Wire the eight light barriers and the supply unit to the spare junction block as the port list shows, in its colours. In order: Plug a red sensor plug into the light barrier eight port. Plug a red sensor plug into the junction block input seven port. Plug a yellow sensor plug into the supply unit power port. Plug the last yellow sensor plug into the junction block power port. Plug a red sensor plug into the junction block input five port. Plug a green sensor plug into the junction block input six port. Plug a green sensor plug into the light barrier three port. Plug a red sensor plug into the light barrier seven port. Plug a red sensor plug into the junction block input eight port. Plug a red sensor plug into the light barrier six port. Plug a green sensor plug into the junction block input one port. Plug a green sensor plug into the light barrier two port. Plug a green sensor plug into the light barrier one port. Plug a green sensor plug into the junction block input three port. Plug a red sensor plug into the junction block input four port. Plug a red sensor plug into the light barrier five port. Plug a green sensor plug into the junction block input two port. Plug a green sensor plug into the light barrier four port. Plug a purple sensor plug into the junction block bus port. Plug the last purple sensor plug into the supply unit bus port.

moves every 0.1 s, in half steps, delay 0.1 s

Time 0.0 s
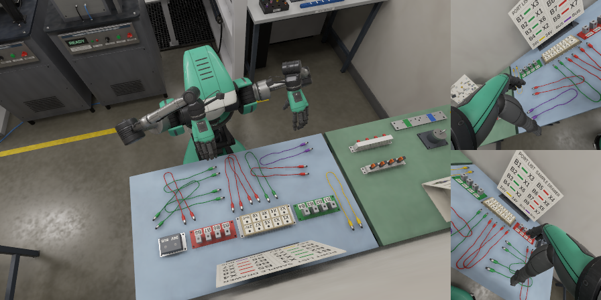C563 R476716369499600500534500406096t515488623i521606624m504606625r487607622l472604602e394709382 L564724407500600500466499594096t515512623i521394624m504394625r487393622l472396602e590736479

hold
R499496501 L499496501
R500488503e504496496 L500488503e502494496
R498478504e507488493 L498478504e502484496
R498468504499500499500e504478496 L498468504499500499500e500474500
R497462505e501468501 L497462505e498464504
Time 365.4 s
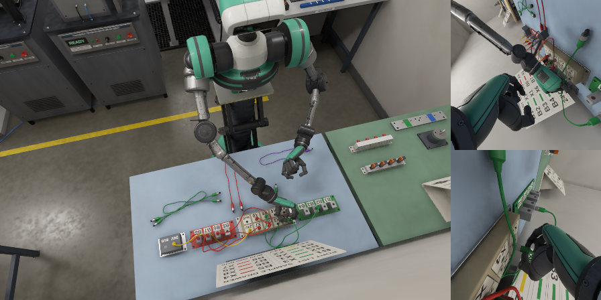C563 R563780304521547414597499524002t518534606i519557607m506545563r490543556l478542551e472719387 L569745343524517404597500524014t517474606i517433607m506457574r490460566l479461559e610740472

R497512500t502510496i502489495r500501499
R494518500t503512494i503487493
R493524498t503515493i503485491
R493532498t504517491i504483489l501499501
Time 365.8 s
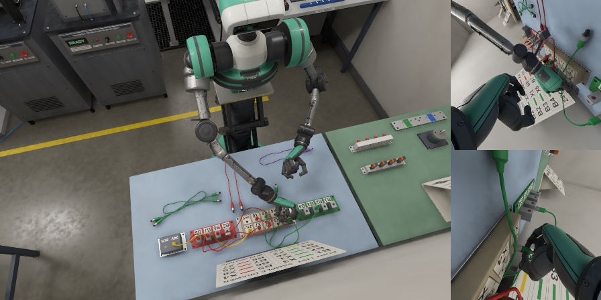C563 R563781304522546414597499524002t517534606i518557608m506545562r490544555l478543550e473719387 L569745343524517404597500524014t517474606i517433607m506457574r490460566l479461559e610740472

R493536498t504519490i504482488m500500501r500499501
Rt505520488i505480486
R494524500t503520488i504480487
R497514500
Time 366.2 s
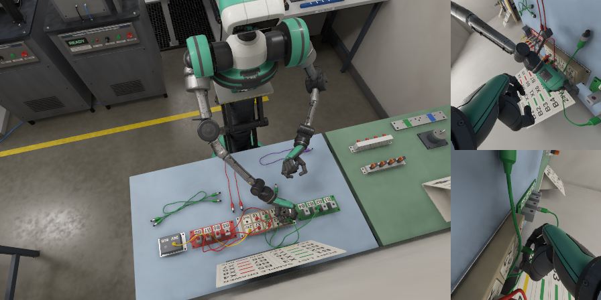C563 R563782304522546414597498524001t516535605i518557607m506545563r490543556l478542551e474719387 L569745343524517404597500524014t517474606i517433607m506457574r490460566l479461559e610740472

R497504500
R500498500
R500496500
R500496500
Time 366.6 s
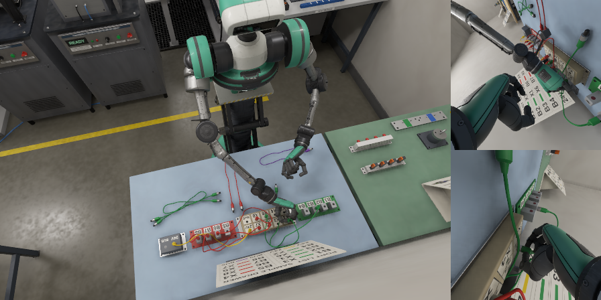C563 R563782304521547415597499524001t517535605i519558608m506545563r490543556l478542551e473719387 L569746343524517404597500524014t517474606i517433607m506457574r490460566l479461559e610740472

R500496500
hold
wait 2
Rt502511495i502489494
R500498500t499500500i500499500
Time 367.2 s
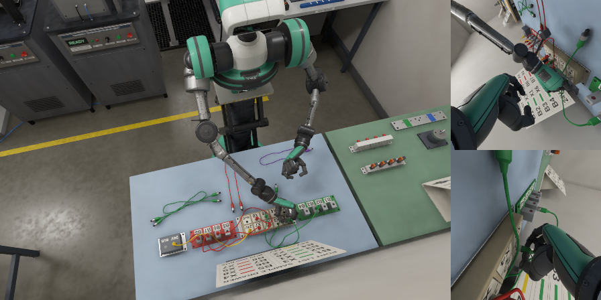C563 R563782304521547414597499524001t517535606i519558608m506545563r490543556l478542551e472719387 L569745343524517404597500524014t517474606i517433607m506457574r490460566l479461559e610740472

Rt500499500i499500500
Rt499498500i499501500
Rt500498499i500501499
R500500500t500497499i500502499
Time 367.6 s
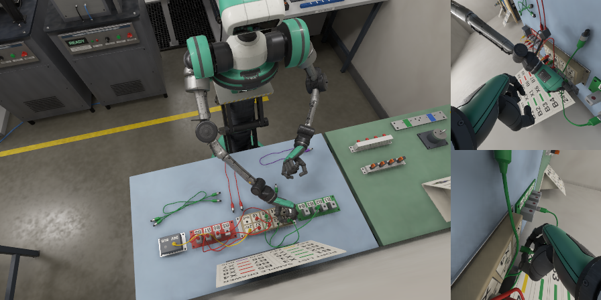C563 R563781304521547414597499524005t517532606i519560609m506545563r490543556l478542551e473719387 L569745343524517404597500524014t517474606i517433607m506457574r490460566l479461559e610740472

Rt499492501i498509499m500499504r500499502l500500502
Rm500499506r500498506l500499503
Rt500497501i499505500m500500506r500499505l501498506
Rm500500506l501498505
